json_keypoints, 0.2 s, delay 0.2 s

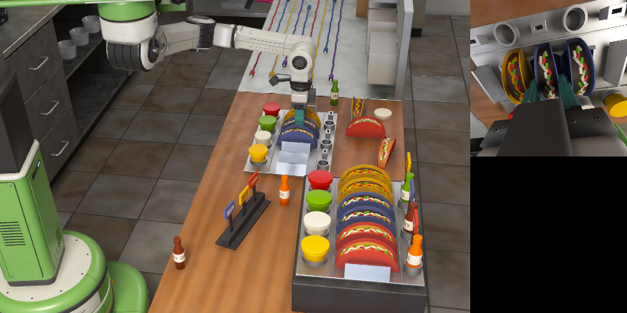R 791 210 886, 0 1 -100, -22 -98 -1, 37. Base. Camera 595 -1459 1917, -1 82 -57, 100 -2 -4
{"arm": {"points": [791.0, 208.9, 1006.4, 797.2, 238.1, 886.7, 784.9, 182.2, 886.1]}, "base": [0.0, 0.0, 0.000]}

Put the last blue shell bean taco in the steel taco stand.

{"arm": {"points": [790.8, 208.8, 1006.2, 798.0, 242.0, 886.6, 783.8, 178.4, 885.9]}}
